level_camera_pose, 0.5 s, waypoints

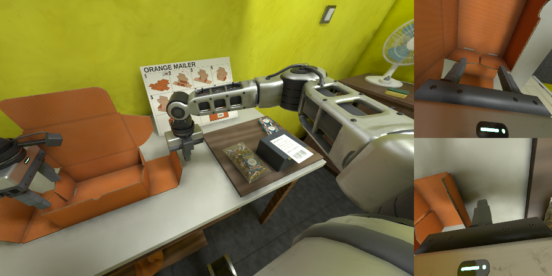R -72 402 343, 0 100 0, 91 0 40, 0. L -414 352 191, 0 100 -1, 40 -1 -92, 71. Base. Head -26 42. Camera 444, 0 67 74, 100 0 0
R482600336500600500591500540000 L397588298500600499540499408071 B500500500 E500500

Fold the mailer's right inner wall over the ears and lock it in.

R481602336500600500592500540000 L396591298500600498540498408072 E501500
